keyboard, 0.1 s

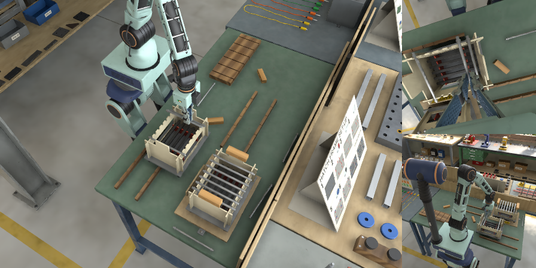R -53 1068 828, 0 100 0, 51 0 86, 7. Base. Camera 1231, 0 82 58, 100 0 0

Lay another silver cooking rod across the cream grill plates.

> f2 s1 x7
